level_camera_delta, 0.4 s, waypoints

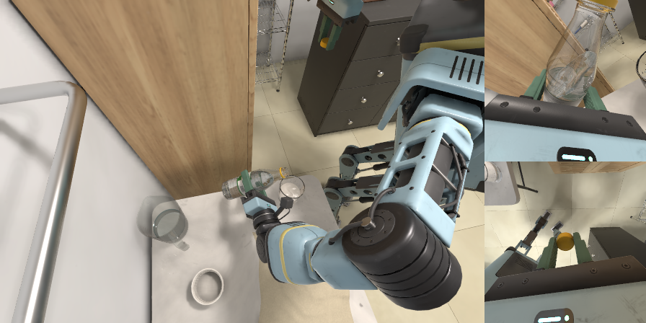R 236 390 617, 0 100 1, -39 0 92, 30. L 18 614 289, -24 14 96, 57 82 2, 59. Camera 750, -2 87 49, 100 2 0

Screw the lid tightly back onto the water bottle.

R500500500500500500492 L500499500500500501497
